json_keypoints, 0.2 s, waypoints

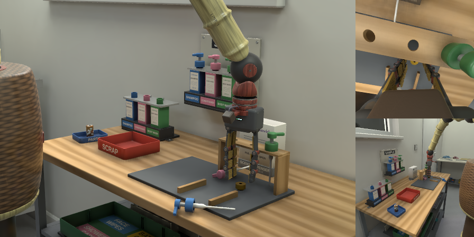R 672 -250 59, -1 0 -100, 49 -87 -1, 48. Base. Camera -69 -1326 517, 44 87 -23, 89 -45 1
{"arm": {"points": [672.6, -250.4, 179.1, 654.8, -220.5, 59.2, 688.6, -279.9, 58.9]}, "base": [0.0, 0.0, 0.000]}

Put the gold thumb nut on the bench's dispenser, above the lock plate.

{"arm": {"points": [669.5, -248.9, 153.1, 656.9, -224.7, 32.8, 685.2, -274.5, 33.4]}, "base": [-0.2, -0.3, 0.000]}
